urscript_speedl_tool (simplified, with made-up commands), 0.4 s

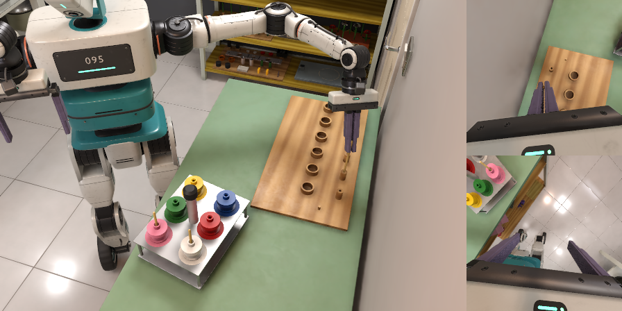R -489 739 805, 0 100 0, -98 0 -21, 128. L 334 907 914, 4 91 -40, -99 0 -10, 5. Base. Camera 1055, -1 72 70, 100 1 0

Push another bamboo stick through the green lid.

right: speedl(in_tool([0.000, 0.000, 0.000, 0.00, 0.00, 0.00]), a=5)
right: rq_move(0)
left: speedl(in_tool([0.081, 0.018, -0.181, 0.00, 0.00, 0.00]), a=5)
left: rq_move(255)
set_base([0.000, 0.000, 0.000])
